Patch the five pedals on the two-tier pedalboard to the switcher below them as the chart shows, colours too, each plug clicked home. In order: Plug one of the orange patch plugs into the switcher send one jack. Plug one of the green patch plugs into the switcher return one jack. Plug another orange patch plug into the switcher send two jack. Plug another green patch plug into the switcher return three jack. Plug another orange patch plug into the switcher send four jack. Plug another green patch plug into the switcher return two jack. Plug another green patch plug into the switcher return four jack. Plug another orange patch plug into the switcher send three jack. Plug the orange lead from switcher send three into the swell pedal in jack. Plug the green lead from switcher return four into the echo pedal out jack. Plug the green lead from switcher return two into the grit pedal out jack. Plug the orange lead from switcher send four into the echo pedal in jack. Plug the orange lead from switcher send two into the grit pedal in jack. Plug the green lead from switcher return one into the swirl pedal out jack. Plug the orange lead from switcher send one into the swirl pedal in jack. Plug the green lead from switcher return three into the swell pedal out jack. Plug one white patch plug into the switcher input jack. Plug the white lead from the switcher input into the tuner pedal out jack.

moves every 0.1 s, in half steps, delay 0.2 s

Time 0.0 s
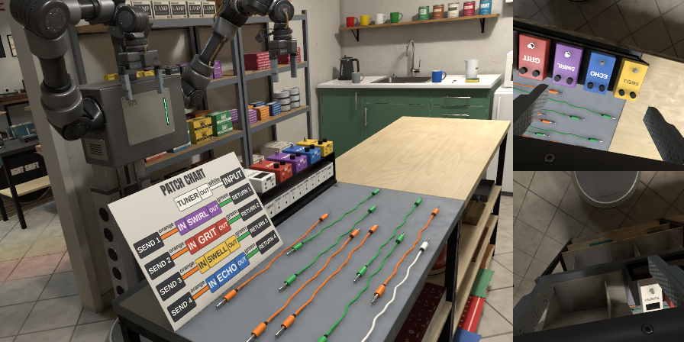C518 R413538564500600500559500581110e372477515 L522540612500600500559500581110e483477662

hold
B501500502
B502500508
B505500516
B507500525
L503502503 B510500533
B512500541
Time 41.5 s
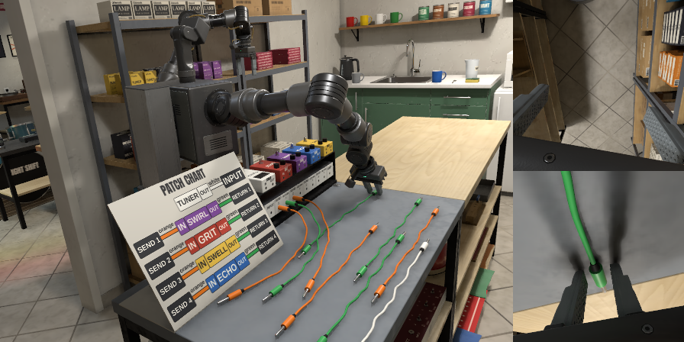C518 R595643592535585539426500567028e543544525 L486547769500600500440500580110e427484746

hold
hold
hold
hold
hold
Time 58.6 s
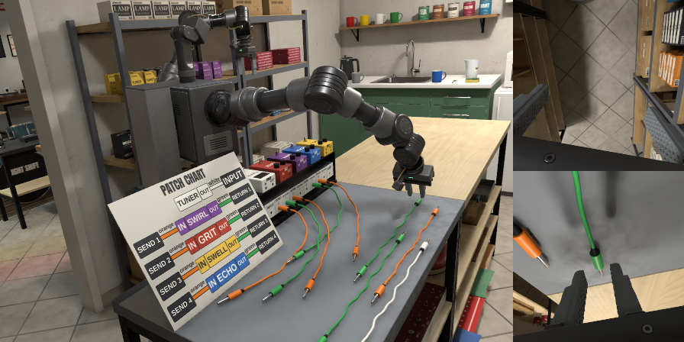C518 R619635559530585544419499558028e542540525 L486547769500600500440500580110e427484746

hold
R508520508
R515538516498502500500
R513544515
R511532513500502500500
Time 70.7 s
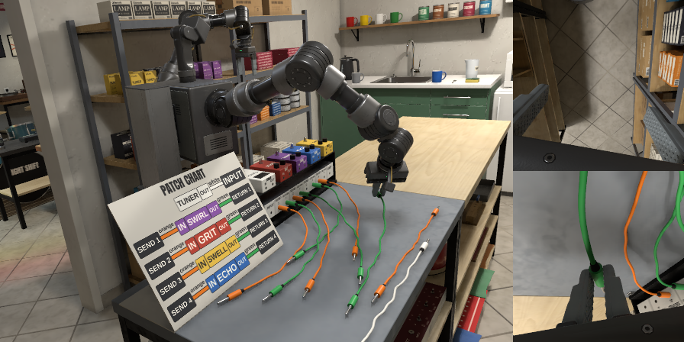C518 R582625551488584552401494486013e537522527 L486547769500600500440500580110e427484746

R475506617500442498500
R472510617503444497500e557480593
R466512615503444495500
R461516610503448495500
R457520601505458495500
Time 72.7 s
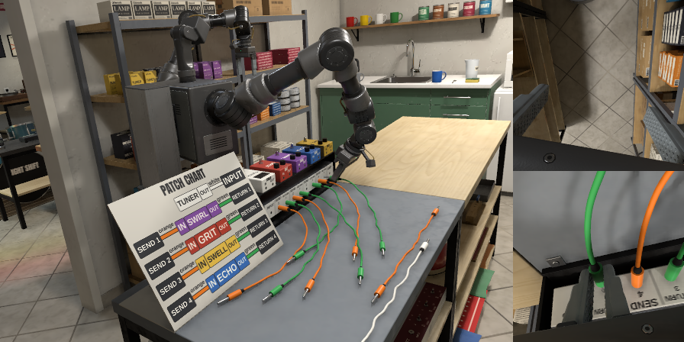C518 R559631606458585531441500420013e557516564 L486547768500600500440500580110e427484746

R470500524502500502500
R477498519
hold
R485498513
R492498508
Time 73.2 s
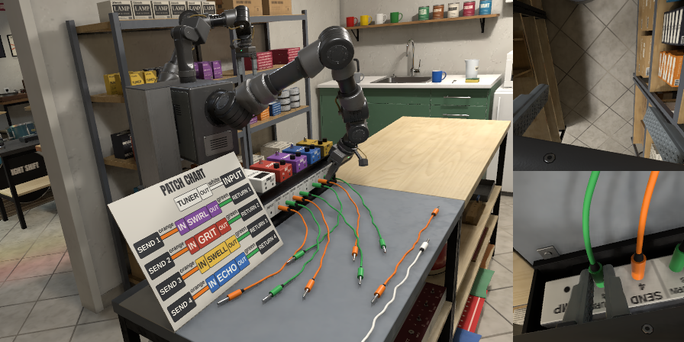C518 R556631608459586530440499420013e556514565 L487547768500600500440500580110e427484746

R498498502
R500498500
hold
hold
hold
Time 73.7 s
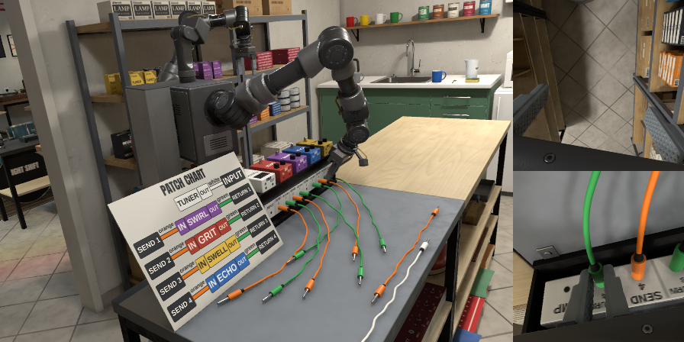C518 R556631608458585531440499420013e557515565 L486547769500600500440500580110e427484746

R500498502502500500515
hold
hold
hold
hold
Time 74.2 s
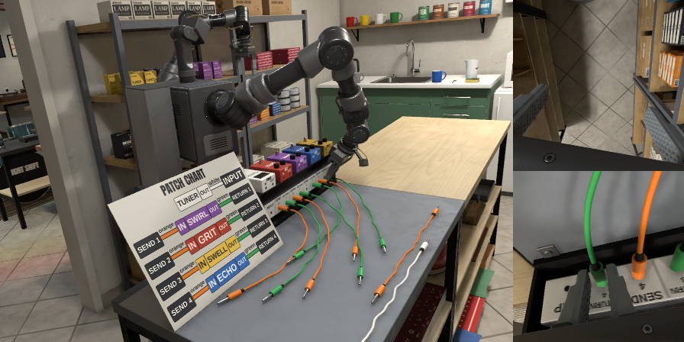C518 R556631609458585531441500420028e556515565 L486547769500600500440500580110e427484746

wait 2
R500500500
hold
R502498498
R515490487
R533478471500504500500
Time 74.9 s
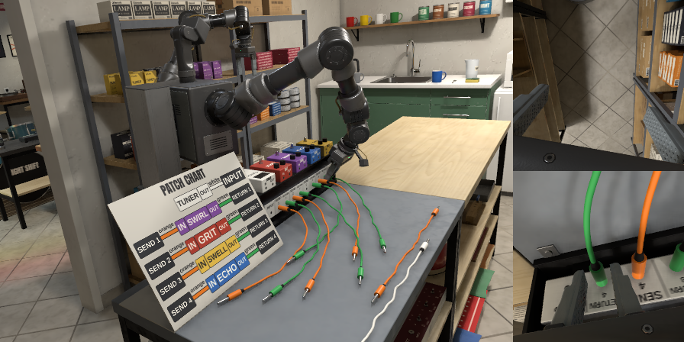C518 R556631608457585532440500420028e556515564 L486547769500600500440500580110e427484746

R557468447498518498500
R576466427497536495500
R587472415493556494500e460496423
R591480408492570492500e456502420
R591488404488578491500
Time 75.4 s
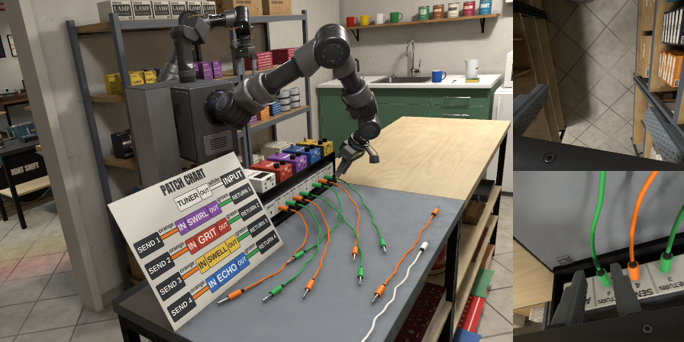C518 R569625597465586537427500431028e550513552 L486547769500600500440500580110e427484746

R588494403487580493500
R586500401489576495500
R585504398491570496500
R585510398496564499500e490538463
R585514398502558498500e497550467
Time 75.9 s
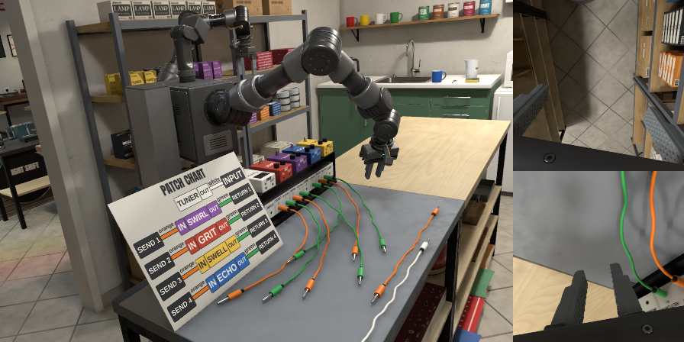C518 R592623573497591542400501490028e541518535 L486547769500600500440500580110e427484746

R584520400508550500500
R583522406513546497500
R580532411513544495500
R573538422513542495500
R555538449509538496500
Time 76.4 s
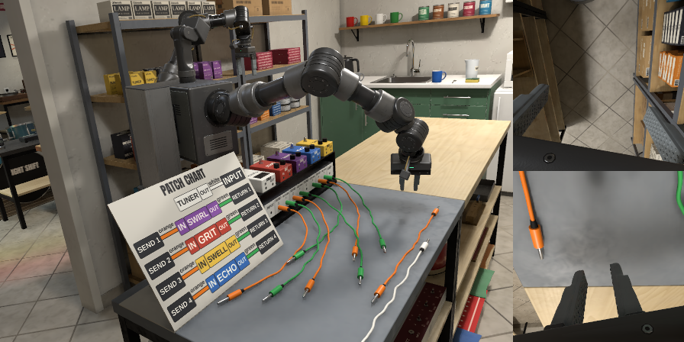C518 R614627548517588544407500536028e542535527 L486547769500600500440500580110e427484746

R534532475507532497500
R518518494503520497500
hold
hold
R500500500
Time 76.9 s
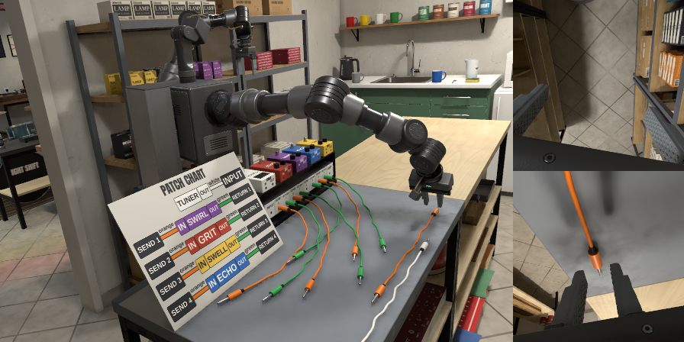C518 R624634539531585543419499559028e543546524 L486547769500600500440500580110e427484746

hold
R505512503
R510530509
R511542513498500500500
R509540512
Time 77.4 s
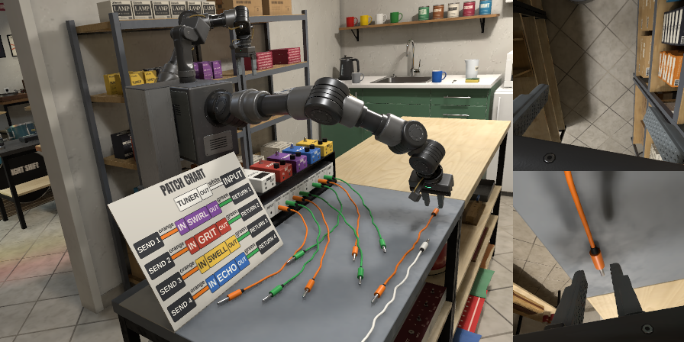C518 R625637540531585543419499559028e544548525 L486547769500600500440500580110e427484746

R508526510
R505512505
R502504502
hold
hold
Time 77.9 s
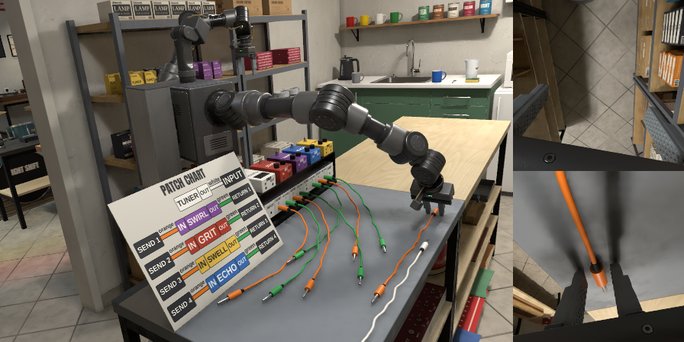C518 R627643542531585542419500559028e547552528 L486547769500600500440500580110e427484746

hold
R500500500500500500472
hold
hold
hold
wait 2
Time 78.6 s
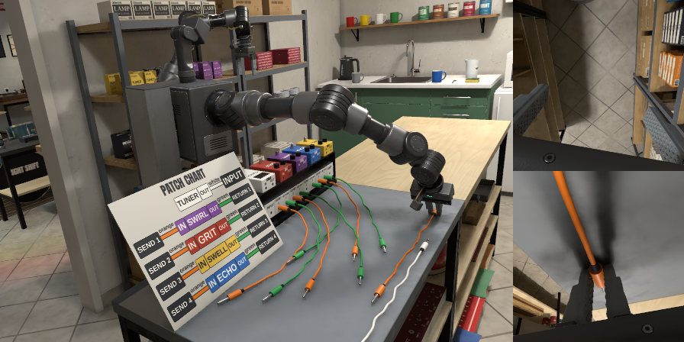C518 R627643542531585542419500559013e547552528 L486547769500600500440500580110e427484746

R498488502
R496470501
R484454507500494500500e484464488
R467446511500484500500e482448490
R452444514500476500500e479438491
R434450518502464502500e475440492
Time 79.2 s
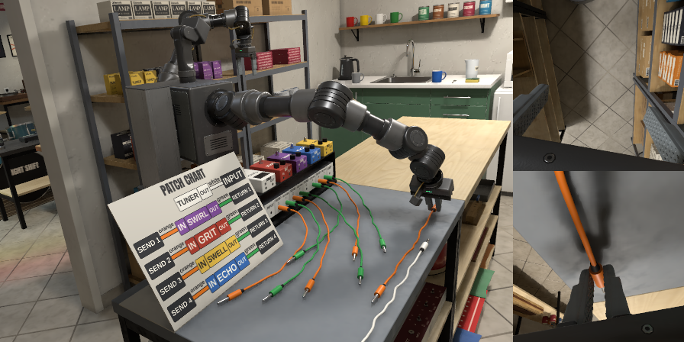C518 R625637543530585543418500557013e544545525 L486547769500600500440500580110e427484746

R412456525502448502500
R397466530501438504500
R390474533499434504500
R388484534499432504500
R387492538499432504500
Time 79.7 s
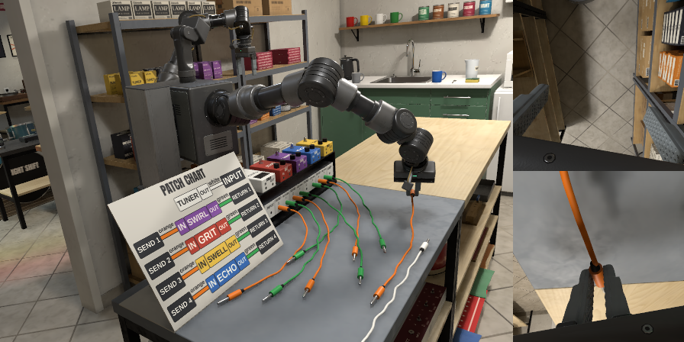C518 R605626548511585551402499521013e538529525 L486547769500600500440500580110e427484746

R391498539499434504500
R392502541500436502500
R394506544502438500500
R395510546502438500500
R398514551502440500500e534464569
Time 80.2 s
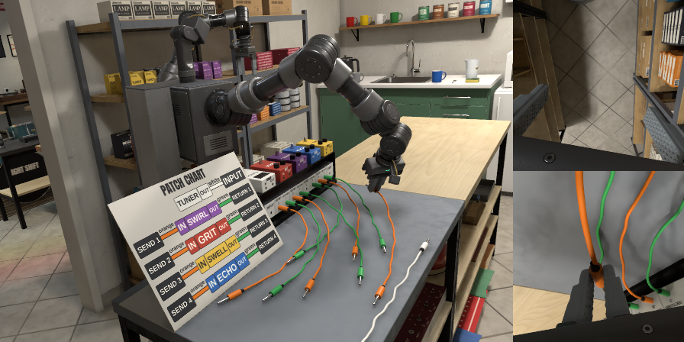C518 R577625556481586548406498465013e539516534 L486547769500600500440500580110e427484746

R404516554502442500500e537470574
R411518556502448500500
R419520558502456500500
R439516550502472498500
R459512538
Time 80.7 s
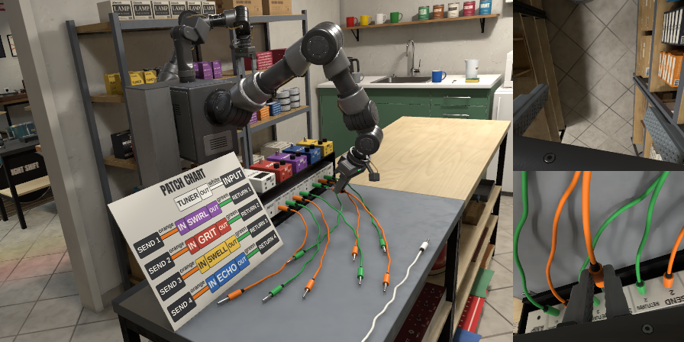C518 R550630571459585533437499423013e547510551 L486547769500600500440500580110e427484746

R479506522
hold
R500500502
hold
hold
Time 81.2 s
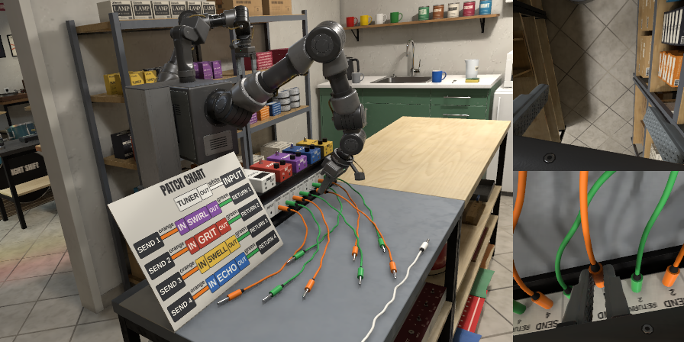C518 R544631576458585531441500419013e548510553 L486547769500600500440500580110e427484746

R495500505500502500500
R488500508
R485498511
R483498513
R480500516e502496509
R473500521
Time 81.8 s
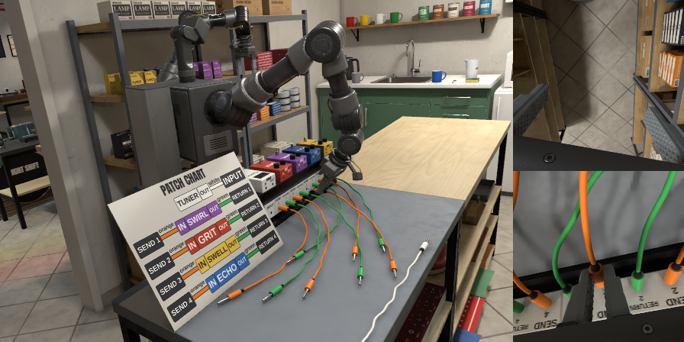C518 R542631577458585532440500420013e548509552 L486547769500600500440500580110e427484746

R470500526
R467500527
R470498524
R475498521
hold
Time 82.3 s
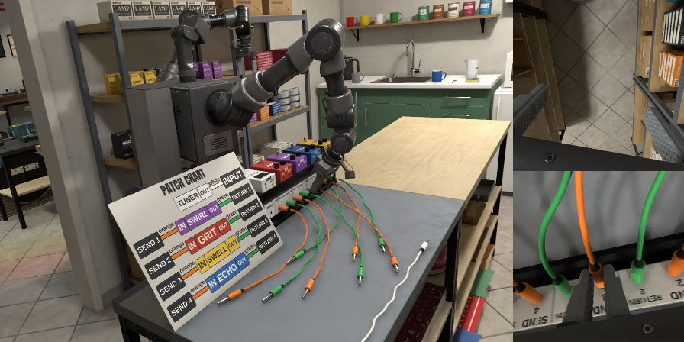C518 R536632582459586531440500420013e548508554 L486547768500600500440500580110e427484746

R487498511
R494498507
R500498500
R502498498
hold
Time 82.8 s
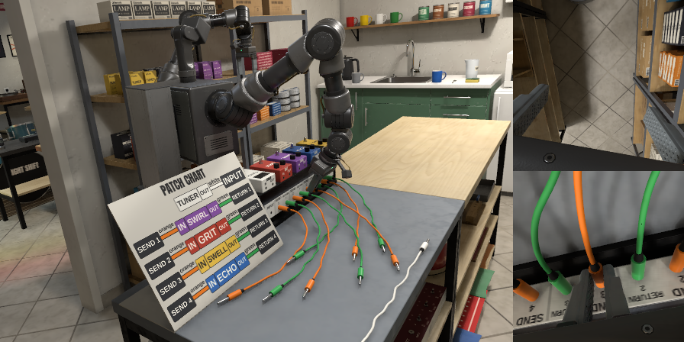C518 R536632582459586531440500420013e548508554 L486547769500600500440500580110e427484746

hold
hold
hold
R502498500500500500515
hold
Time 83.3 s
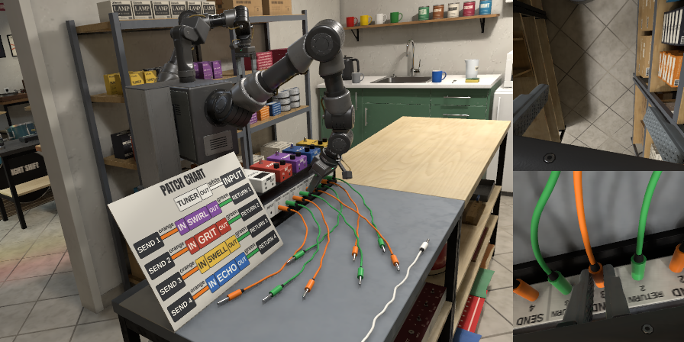C518 R536632582458585531440500420013e548509553 L486547769500600500440500580110e427484746

hold
hold
hold
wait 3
R513492489
R526482475500498500500e493486505
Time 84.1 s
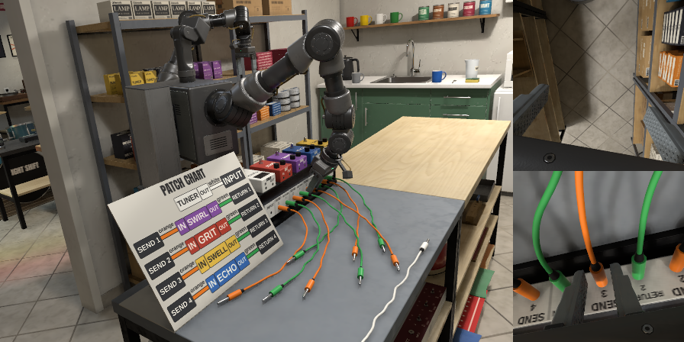C518 R536631582458585531440500420028e548508553 L486547769500600500440500580110e427484746

R542472452500488500500e493480513
R550470431502476498500e499484522
R561472413504462499500
R563478402507454497500
R565484394507452497500
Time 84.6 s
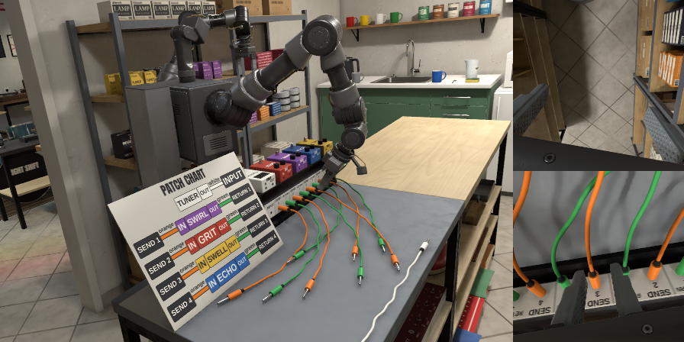C518 R548625568454585526454502411028e547505557 L486547769500600500440500580110e427484746

R564488387509452498500
R563492385508450500500
R559496384508450500500
R554500389506450499500
R548502390504448499500
